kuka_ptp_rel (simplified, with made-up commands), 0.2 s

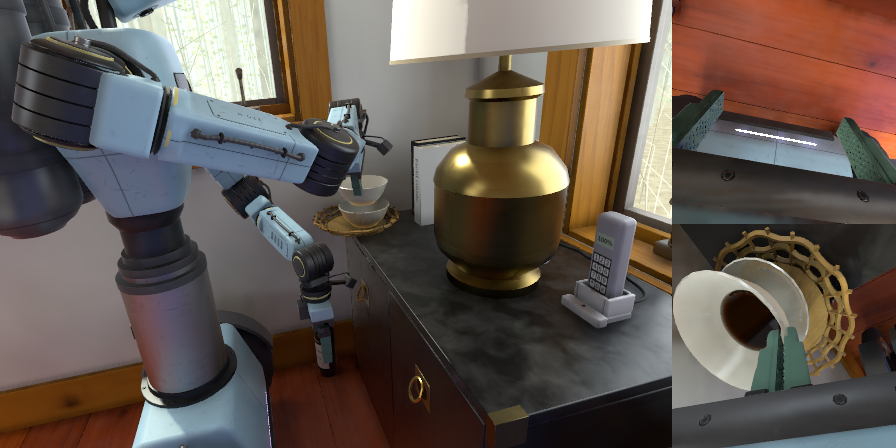R joints 65 -12 -74 66 56 -77 -84, 451 200 659, 16 33 -93, -37 -85 -37, 3. L joints 27 12 -77 79 30 -76 67, 293 19 362, 0 0 -100, 0 -100 0, 110. Torso joints 50. Camera 197 -754 955, 18 91 -36, 97 -23 -8

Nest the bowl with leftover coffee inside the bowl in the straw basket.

R: GRIP(0.2)
